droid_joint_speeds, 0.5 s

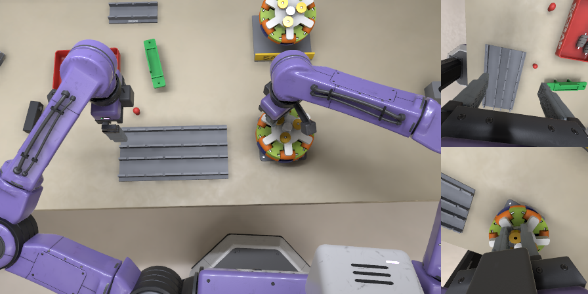R joints 120 12 69 87 -31 -95 53, 482 13 98, 0 0 -100, 68 -74 0, 25. L joints 114 74 90 107 -19 -144 6, 438 362 177, 0 0 -100, 100 8 0, 94. Torso joints 581. Base. Camera 142 132 963, 29 1 -96, 5 -100 0

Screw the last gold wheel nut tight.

[0.18, -0.06, -0.21, 0.00, 0.16, 0.16, 0.81, 0.59, 0.01, -0.01, 0.00, -0.01, 0.02, -0.01, 0.01, 0.00, -0.004, 0.000, 0.000, 0.000]
